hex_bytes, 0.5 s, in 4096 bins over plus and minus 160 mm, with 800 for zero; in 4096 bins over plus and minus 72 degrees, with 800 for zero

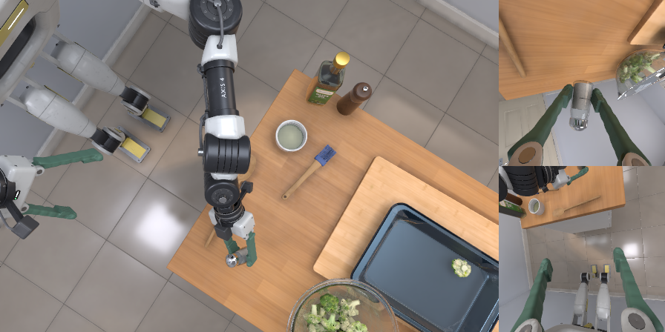R -337 704 20, 42 91 6, -48 27 -84, 124. L -14 902 -154, 17 70 -70, 81 -50 -30, 38. Camera 1019, 0 100 8, 100 0 0

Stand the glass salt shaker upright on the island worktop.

8008008008008008000007417F8B8C83276E47CFFF
